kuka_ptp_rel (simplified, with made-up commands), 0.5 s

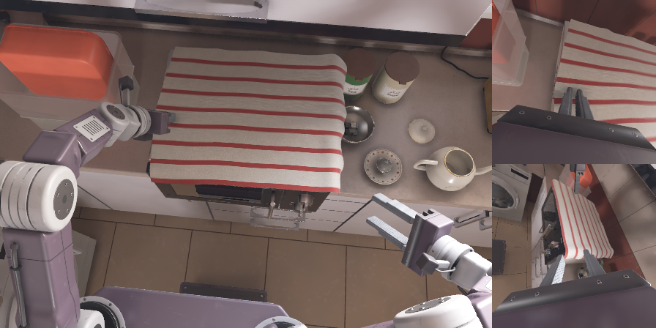R joints 66 29 110 52 76 -21, 365 -359 1298, 57 58 -58, 71 -1 70, 45. L joints 0 36 104 53 15 -54, 577 134 1200, 49 -21 -85, -14 -98 17, 10. Torso joints 918. Camera 158 -109 2122, 32 4 -95, 10 -99 0

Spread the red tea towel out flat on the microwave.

L: PTP_REL {A1 0.36, A2 -0.25, A3 0.45, A4 0.30, A5 0.06, A6 -0.44}
L: GRIP(10.2)
